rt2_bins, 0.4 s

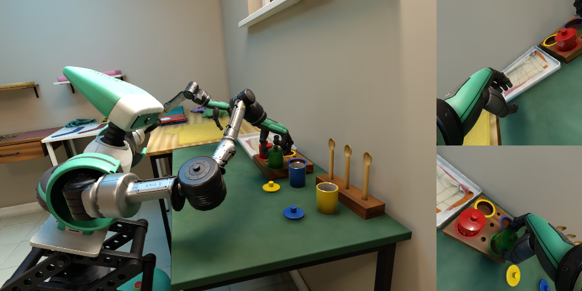R 689 -40 865, 0 1 -100, 100 1 0, 45, tips 14 16 124, 24 76 125, 6 76 125, -10 43 56, -22 42 51. L 587 284 902, 18 -1 -98, -98 5 -18, 41, tips 14 -19 124, 21 -75 125, 4 -75 126, -13 -75 122, -28 -77 109. Base. Camera 397 -838 1189, 12 94 -31, 98 -16 -11

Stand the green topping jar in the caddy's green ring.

0 128 128 121 128 128 128 175 128 128 128 128 128 128 128 128 128 128 128 128 128 128 128 128 128 128 128 128 128 146 128 128 128 128 128 128 128 128 128 128 128 128 128 128 128 128 128 128
